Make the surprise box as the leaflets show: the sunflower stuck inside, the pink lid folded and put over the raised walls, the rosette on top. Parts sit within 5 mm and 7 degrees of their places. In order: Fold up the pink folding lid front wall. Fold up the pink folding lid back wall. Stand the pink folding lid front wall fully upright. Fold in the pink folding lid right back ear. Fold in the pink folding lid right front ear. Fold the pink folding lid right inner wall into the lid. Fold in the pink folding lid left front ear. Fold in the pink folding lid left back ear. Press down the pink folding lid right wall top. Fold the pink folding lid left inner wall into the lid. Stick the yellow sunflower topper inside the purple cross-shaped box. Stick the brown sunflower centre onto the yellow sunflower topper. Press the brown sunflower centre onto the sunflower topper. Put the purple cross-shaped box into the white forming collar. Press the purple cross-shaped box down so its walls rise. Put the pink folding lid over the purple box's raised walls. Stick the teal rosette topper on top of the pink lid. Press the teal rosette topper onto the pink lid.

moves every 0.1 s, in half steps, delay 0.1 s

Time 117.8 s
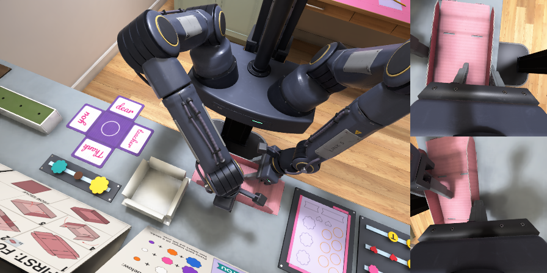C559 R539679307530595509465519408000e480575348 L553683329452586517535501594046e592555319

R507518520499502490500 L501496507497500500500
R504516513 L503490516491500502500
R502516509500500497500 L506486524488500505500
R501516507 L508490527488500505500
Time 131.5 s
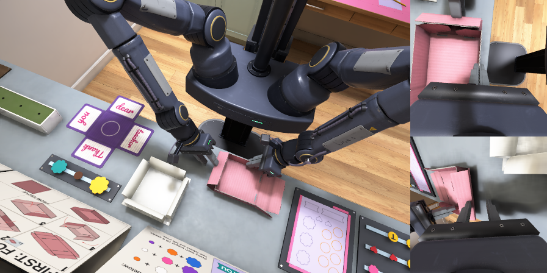C559 R524677332558579478426562527035e449572374 L555680335453587517535500594001e603554318

R543498485495500488500
R543500485
R532502490503500503500
R514502498
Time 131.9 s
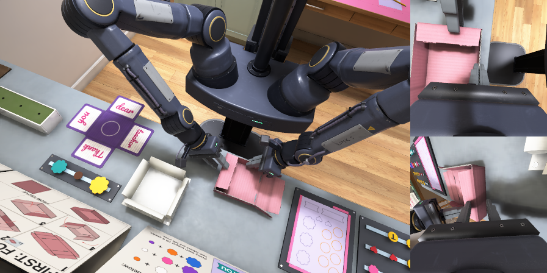C559 R532677329562575477429566526035e450575370 L554680334453587518535500594001e603554319

hold
R501500501
hold
R501500501499500501487
hold
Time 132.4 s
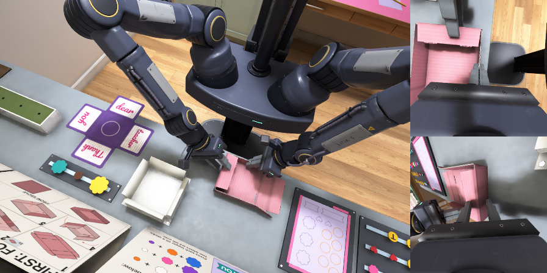C559 R533677328561576477429565526035e451575369 L554680334453587518535500594001e603554319

R501500501500500500500
hold
hold
hold
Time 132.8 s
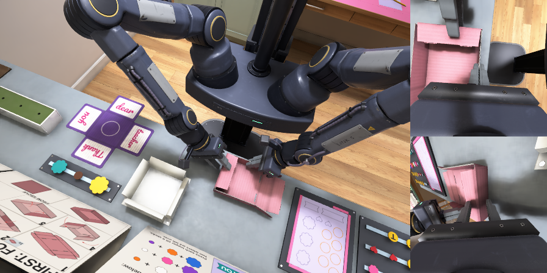C559 R533677328561576477429565526035e451575369 L554680334453587518535500594001e603554319

hold
hold
R501500501500500503500
R501502501506500516500
